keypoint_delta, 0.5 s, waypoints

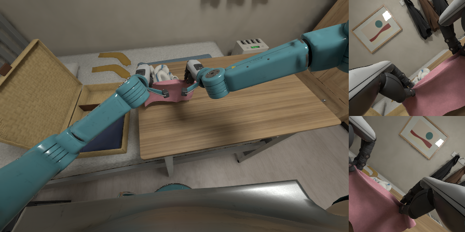R 58 397 446, -17 90 40, -14 -42 89, 0, tips 14 33 125, 22 47 125, 3 48 126. L -104 396 421, 4 90 43, 14 42 -90, 0, tips 16 -34 124, 22 -50 126, 4 -49 126. Base. Head -5 58. Camera 808, 0 85 53, 100 0 0

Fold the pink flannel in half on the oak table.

R500499500t506540481i496476487m502486492 L500499500499498504501502496t504462481i495527485m502513492 B500500500 E499500
